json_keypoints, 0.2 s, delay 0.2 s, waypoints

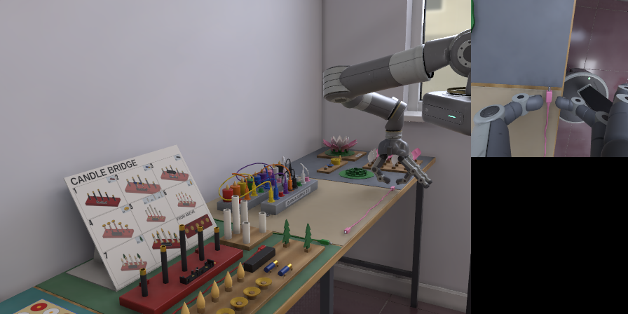R 40 -503 27, -2 3 -100, -78 62 3, 20, tips 0 -23 158, 30 123 159, 0 20 160, -30 124 157. Base. Camera 798 1182 570, -9 -97 -23, -99 10 -4
{"arm": {"points": [42.5, -506.2, 146.5, 55.6, -515.4, 25.9, 24.3, -490.6, 27.2], "thumb": [0.0, -22.9, 158.0], "index": [30.3, 122.7, 158.8], "middle": [0.0, 20.3, 160.2], "ring": [-30.3, 124.4, 157.0]}, "base": [0.0, 0.0, 0.000]}

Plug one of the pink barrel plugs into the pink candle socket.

{"arm": {"points": [45.7, -500.3, 135.3, 55.2, -506.8, 14.8, 30.9, -487.6, 15.8], "thumb": [0.0, -17.9, 158.0], "index": [30.3, 125.3, 156.3], "middle": [0.0, 15.3, 160.2], "ring": [-30.3, 124.4, 156.9]}, "base": [0.1, 0.0, -0.001]}
